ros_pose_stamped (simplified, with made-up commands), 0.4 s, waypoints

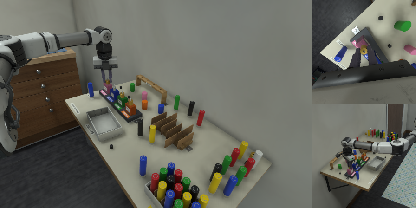R 691 416 91, 1 0 -100, 90 -43 1, 20. Base. Camera 323 -357 521, 57 60 -56, 76 -65 7
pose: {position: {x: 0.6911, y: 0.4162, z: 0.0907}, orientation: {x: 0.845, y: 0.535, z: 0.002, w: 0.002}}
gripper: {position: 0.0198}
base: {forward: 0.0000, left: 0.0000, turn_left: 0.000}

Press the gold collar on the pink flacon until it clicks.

pose: {position: {x: 0.6911, y: 0.4163, z: 0.0913}, orientation: {x: 0.845, y: 0.535, z: 0.001, w: 0.002}}
gripper: {position: 0.0308}
